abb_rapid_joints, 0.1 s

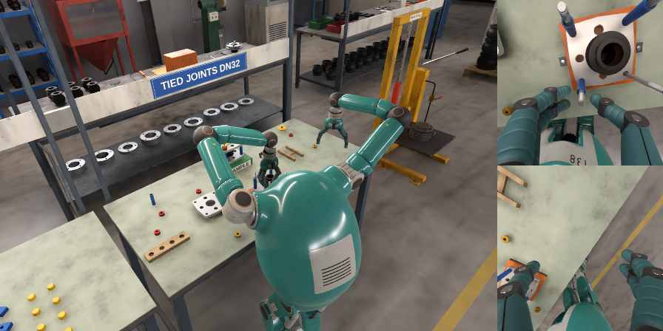R joints 29 124 -3 111 123 -86 155, 367 -413 222, 0 0 -100, -66 -75 0, 121, tips 0 -70 145, 12 68 146, -12 68 147. L joints 133 36 -92 112 -67 72 9, 338 -36 130, -1 3 -100, 3 -100 -3, 28, tips 0 23 145, 12 -22 147, -12 -22 146. Torso joints 441. Base. Camera -786 547 1111, 76 -32 -57, -42 -90 -5
T_ROB_R: MoveAbsJ [29.2,123.9,-3.1,110.6,123.4,-86.2,155.1], vmax, fine, tool0;
T_ROB_R: g_MoveTo 120.8;
T_ROB_R: Set_thumb [0.0,-69.8,145.1];
T_ROB_R: Set_index [11.5,68.5,146.4];
T_ROB_R: Set_middle [-11.5,67.9,146.5];
T_ROB_L: MoveAbsJ [132.6,36.2,-92.1,112.2,-67.2,72.1,9.2], vmax, fine, tool0;
T_ROB_L: g_MoveTo 28.4;
T_ROB_L: Set_thumb [0.0,23.5,145.3];
T_ROB_L: Set_index [11.5,-21.8,146.6];
T_ROB_L: Set_middle [-11.5,-22.1,146.2];
Set_torso [440.6];
Set_base [0.0,0.0,0.0];

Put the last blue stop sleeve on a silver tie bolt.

T_ROB_R: MoveAbsJ [29.2,124.1,-2.8,110.6,123.6,-86.3,155.2], vmax, fine, tool0;
T_ROB_R: g_MoveTo 120.4;
T_ROB_R: Set_thumb [0.0,-69.4,145.2];
T_ROB_R: Set_index [11.5,67.7,146.6];
T_ROB_R: Set_middle [-11.5,67.6,146.6];
T_ROB_L: MoveAbsJ [134.1,43.3,-91.8,113.0,-63.9,75.0,9.7], vmax, fine, tool0;
T_ROB_L: g_MoveTo 30.1;
T_ROB_L: Set_thumb [0.0,24.3,145.3];
T_ROB_L: Set_index [11.5,-22.7,146.5];
T_ROB_L: Set_middle [-11.5,-23.4,146.1];
Set_base [-0.1,0.0,0.0];
